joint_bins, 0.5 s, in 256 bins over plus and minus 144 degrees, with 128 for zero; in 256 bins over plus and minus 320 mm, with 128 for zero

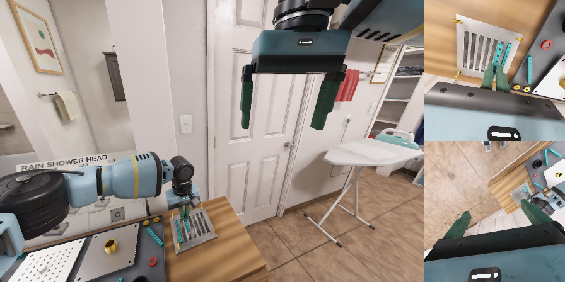R joints 155 21 -87 76 -52 115 -115, 419 -107 487, 0 0 -100, 0 100 0, 110. L joints 116 21 -104 75 97 -80 79, 574 119 81, -1 1 -100, -44 90 1, 8. Torso joints 450. Base. Camera 181 3 543, 93 3 -36, 3 -100 0

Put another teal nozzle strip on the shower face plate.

128 128 128 128 128 128 128 255 127 127 128 126 128 128 127 0 128 128 128 128
